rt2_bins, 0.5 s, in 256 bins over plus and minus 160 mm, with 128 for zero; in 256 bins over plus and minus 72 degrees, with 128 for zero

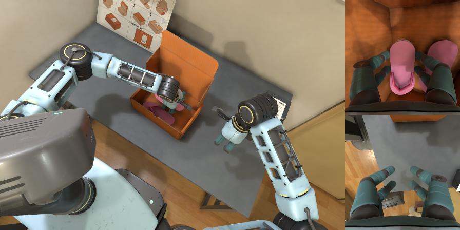R 415 -232 960, 0 0 -100, 100 -9 0, 30, tips 19 -23 131, 19 23 131, -19 23 131, -19 -23 131. L 522 12 812, 37 -3 -93, -93 8 -37, 47, tips 19 32 130, 19 -32 131, -19 -35 131, -19 35 131. Base. Camera 107 -132 1564, 42 14 -90, 51 -85 11

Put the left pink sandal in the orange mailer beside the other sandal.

0 128 128 128 128 128 128 186 128 128 128 128 128 128 128 128 128 128 128 128 130 127 121 128 128 128 132 128 136 129 128 117 129 128 114 130 128 142 130 128 128 128
